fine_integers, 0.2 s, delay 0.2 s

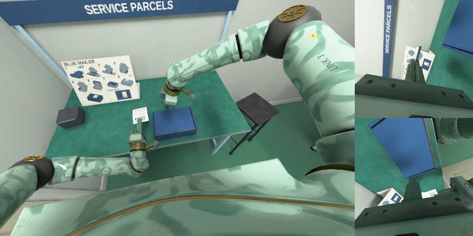R 475 -27 231, 12 23 -97, -98 20 -8, 0. L 435 119 190, 100 -6 2, 3 2 -100, 0. Base. Head -10 57. Camera 98 -12 696, 54 -9 -84, -17 -98 0
47458,-2656,23143,-18389,22388,1412,0,43522,11948,18975,-11511,12396,-12509,12,0,0,0,-1737,9927

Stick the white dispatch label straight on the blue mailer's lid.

49330,-5784,20972,-21078,22306,475,25,44504,-384,15749,-12261,14088,-12187,0,-3,-15,3,-1732,9926
